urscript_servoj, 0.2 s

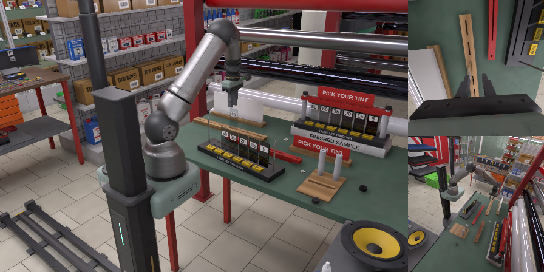R joints 18 40 41 91 -29 60 121, 591 94 159, -1 0 -100, -100 1 1, 28. Torso joints 564. Base. Camera -654 -767 715, 69 58 -43, 63 -78 -4
servoj([0.3106, 0.7030, 0.7081, 1.5868, -0.5046, 1.0539, 2.1168])
rq_move(190)
set_torso([0.564])
set_base([0.000, 0.000, 0.0000])

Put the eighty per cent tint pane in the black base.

servoj([0.2728, 0.7479, 0.6912, 1.5162, -0.5167, 1.0689, 2.1104])
set_base([0.000, 0.000, -0.0001])
